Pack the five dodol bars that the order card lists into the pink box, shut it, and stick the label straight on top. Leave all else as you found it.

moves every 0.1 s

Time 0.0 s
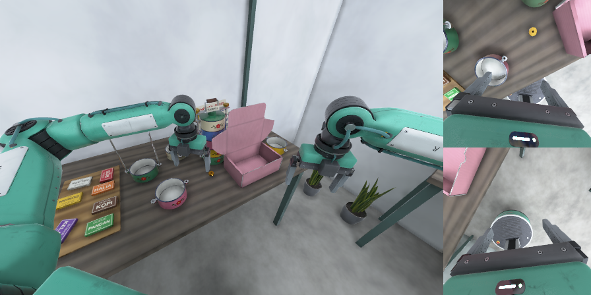C537 R563589318500600499597500478110e643545272 L473596347501600500597499477110e383555326

R500499499 L500499499
B500495505
B499483518
B498467536
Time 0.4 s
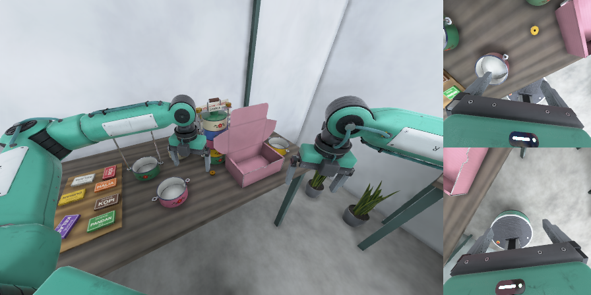C537 R564589318500600499597500478110e643545270 L473596347501600500597499477110e384555328

B498454549
B498447557
B498446558
B498452552
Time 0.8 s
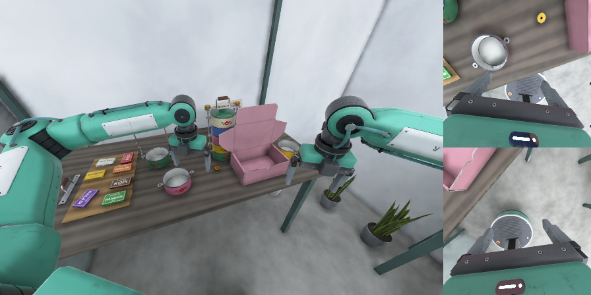C537 R563589319499600499597500478110e641545270 L473596347500600500597500477110e382555330

B498463540
B499479524
hold
hold
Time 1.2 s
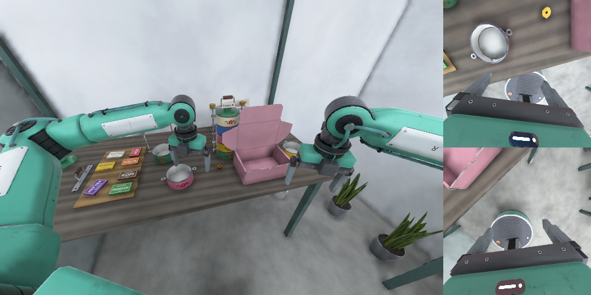C537 R563589319499600499597500478110e642545272 L472596347500600500597500477110e382555326

hold
hold
hold
hold
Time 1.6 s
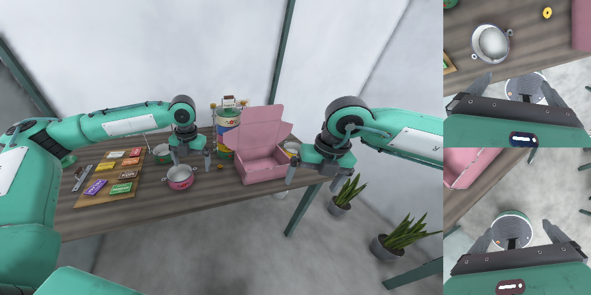C537 R563589318500600499597500478110e643545272 L473596347501600500597499477110e383555326

hold
hold
L492500502501499500460
L482501506502498500460
L469502511504497500463
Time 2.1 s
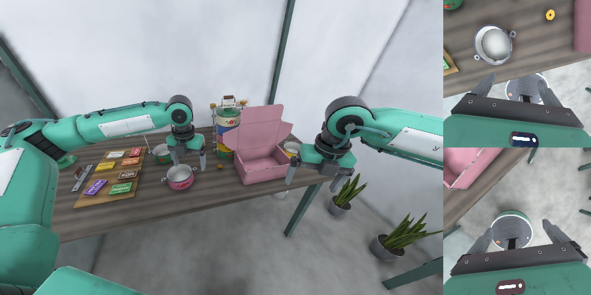C537 R563589318500600499597500478110e643545272 L469596348501600501598500478083e380556324

L460502515505496499500
L454502518506496499500
L452503519506495500500
L453503519506495500500
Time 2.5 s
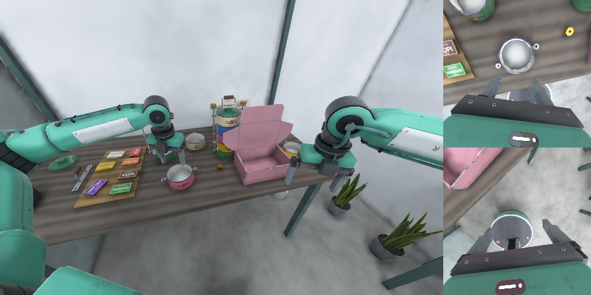C537 R563589318500600499597500478110e643545272 L451598356501600509599500484068e367558313

L453503519507495500500e474501469
L453503519507495500500
L453502518506495500500
L453502518506495500500
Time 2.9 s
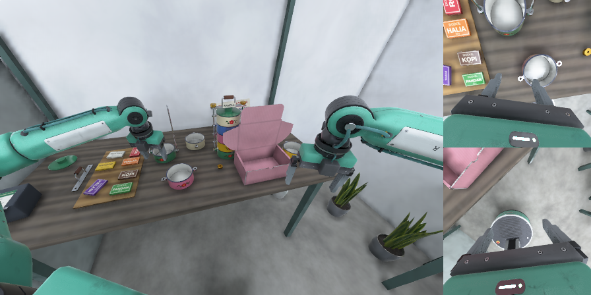C537 R563589318500600499597500478110e643545272 L431599364501598519600501492068e356559299

L453503519506495500500
L453503518506495500500
L453502518507495500500
L454502518507496500500
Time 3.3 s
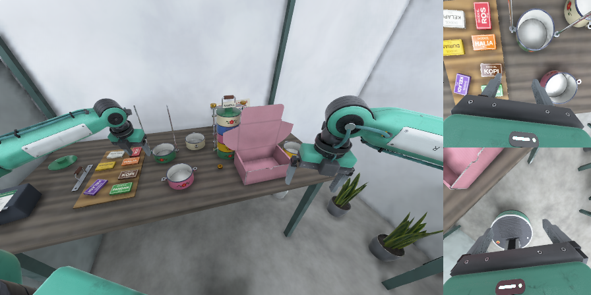C537 R563589319500600499597500478110e643545272 L410601373500596527600501499068e350561288

L457502517506496500500
L467501513504496500500
L478501508503497500500
L489499504
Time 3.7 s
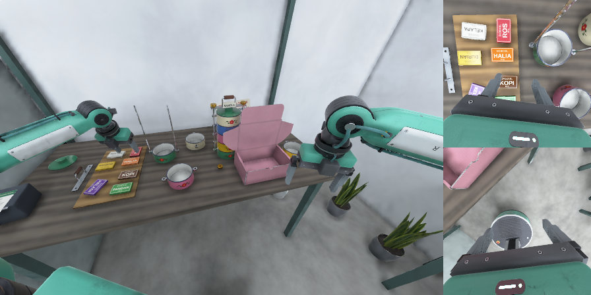C537 R563589319500600499597500478110e643545272 L395602379499594533600500505068e347562282

L497498500501500500500
L501498499
hold
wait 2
L501498498
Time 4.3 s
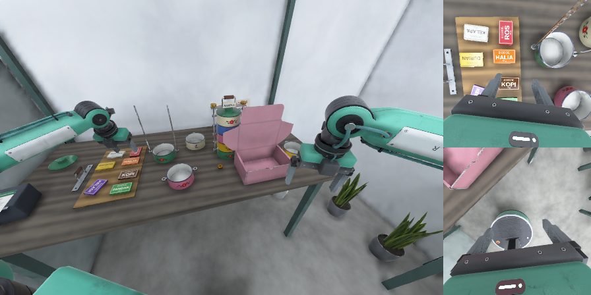C537 R563589319500600499597500478110e643545272 L394602379499594534600500505068e347562281

L502498498
hold
L501498499
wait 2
L493501492
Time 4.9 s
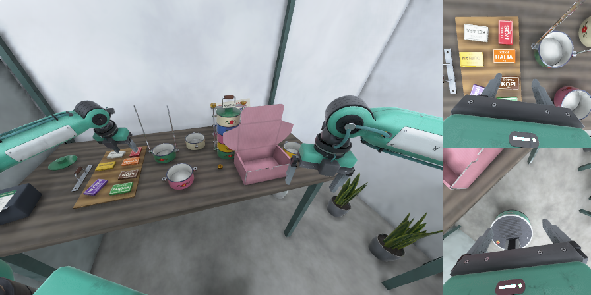C537 R563589319500600499597500478110e643545272 L395602379499594534600500505068e347562281

L484504485
L472509475495502500500
L464513467490505501500
L460512463486507501500
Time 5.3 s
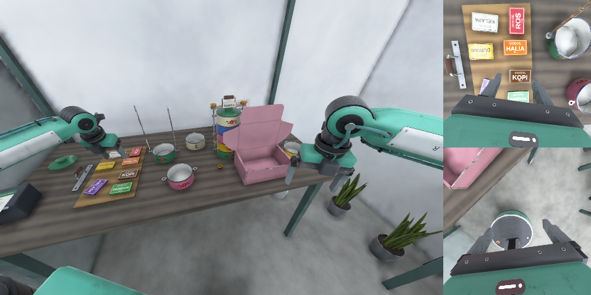C537 R563589319500600499597500478110e643545272 L384606370499596527600501501068e344562271

L459509461485508500500
L460512463485508500500
L464517466485507501500
L476521477489505501500
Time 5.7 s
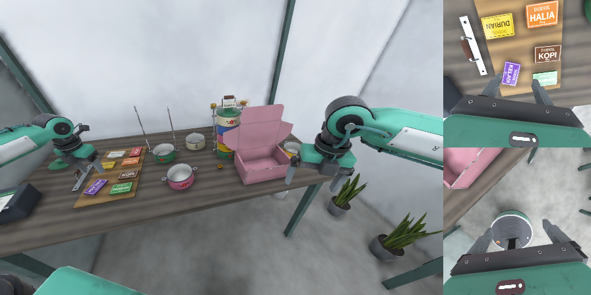C537 R563589319500600499597500478110e643545272 L367612355501600506599500490068e342561261

L489520488494503501500
L497512495497501501500
L500503498
hold
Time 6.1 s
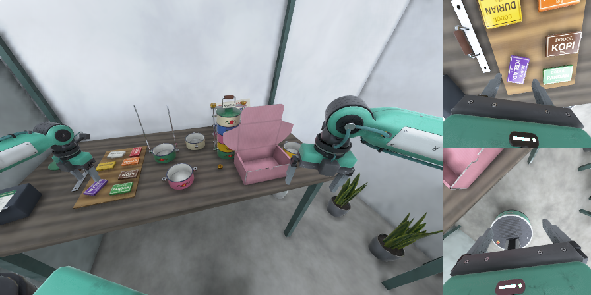C537 R563589319500600499597500478110e643545272 L364618352500600500599500487068e342561261

hold
L500507496e499503499
L500515494e499503497
L500520493e498501496
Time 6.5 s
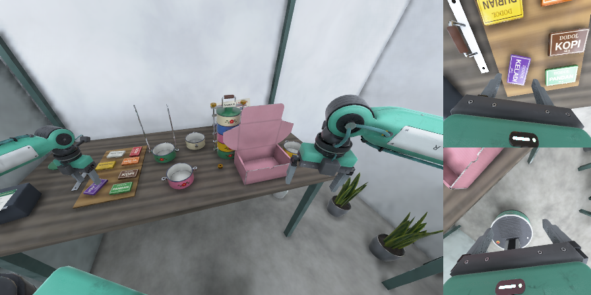C537 R563588319500600499597500478110e643545272 L363622350500600500599500487068e341561260

L500522493e499499497
L500521495e499500499
L500516497e500501502
L500508499
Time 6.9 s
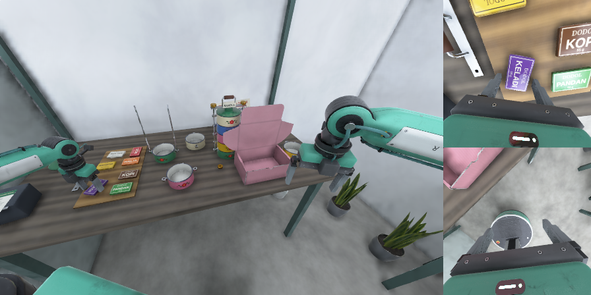C537 R563589319500600499597500478110e643545272 L363631349500600500599500487068e341562259

hold
L501499499
L501499499500500500478
hold
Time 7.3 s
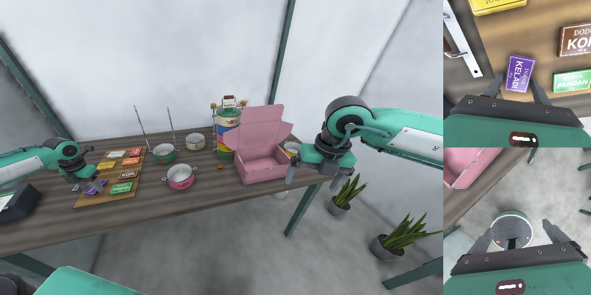C537 R563589319500600499597500478110e643545272 L363632349500600500599500487052e341562259

hold
hold
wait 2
L501489499
L503478499
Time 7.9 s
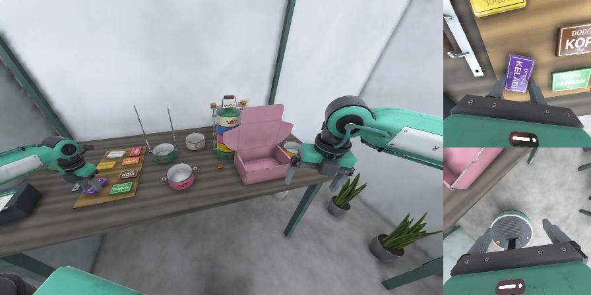C537 R563589319500600499597500478110e643545272 L363629349500600500599500487049e341562259

L515469501
L529467503
L542476505
L551487506500499500500
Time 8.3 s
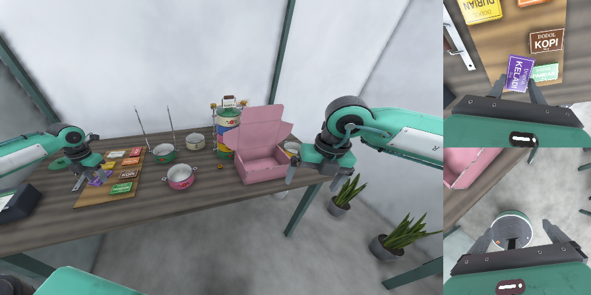C537 R563589319500600499597500478110e643545272 L377618351500600500599500487049e342562263

L554495505500498500500
L555496505500497499500
L555495506500496499500
L555493506501496500500
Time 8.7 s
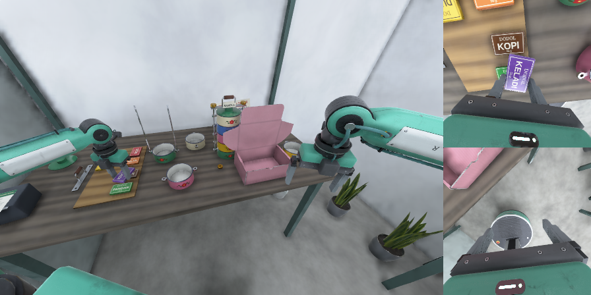C537 R563589319500600499597500478110e643545272 L400616353500600500600500492049e345563276

Re500502501 L555492506501497500500e515499539
L555491505500497500500e518498540
L555488506500496500500e521498543
L554489506500496500500e524499543
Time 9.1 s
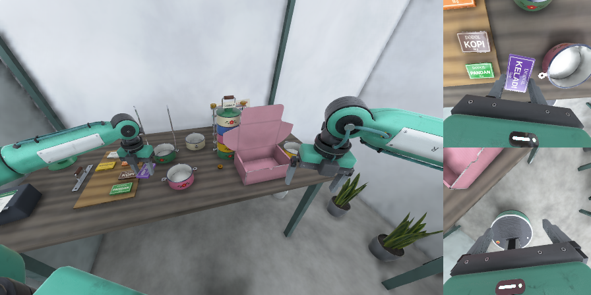C537 R563589319500600499597500478110e643546272 L423613356499600500600501498049e352563293

L553489506500496499500e526498542
L554490506500496499500e529498540
L554490506501496500500e532496540
L555490506501497500500e537496541
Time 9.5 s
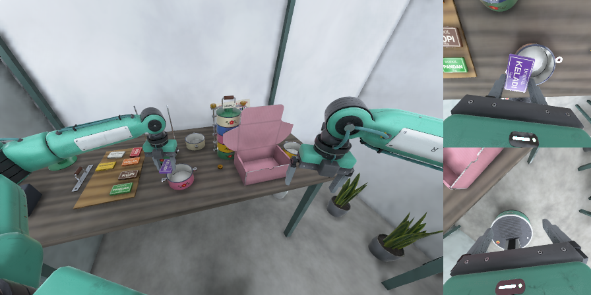C537 R563589318500600499597500478110e643546272 L446609359500600500600500504049e364561310

L555491506500497500500e539496539
L554492507500496500500
L554493507501496500500
L554493507501496499500
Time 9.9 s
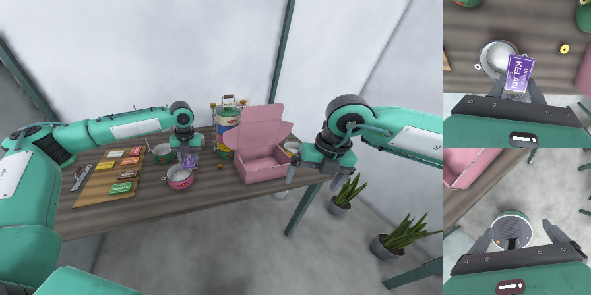C537 R563588318500600499597500478110e643545272 L469605362499600500600501509049e381559326

L554494507500497499500
L554495507500497500500e548494526
L554495506501496500500
L554495506501496499500
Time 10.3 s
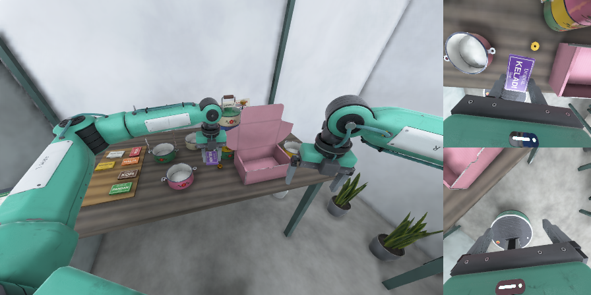C537 R563589318500600499597500478110e643545272 L493604365500600500599500514049e401557337

L554496507501496499500
L553496508501496500500
L553496509501497500500
L553497510501497500500e555496508
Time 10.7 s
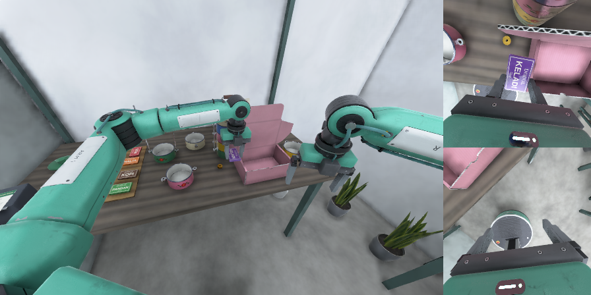C537 R563589318500600499597500478110e643545272 L516603369500600500598501520049e424557343

L553499512501496499500e556496505
L552500513501496499500e555497501
L551501515
L551501517501498500500
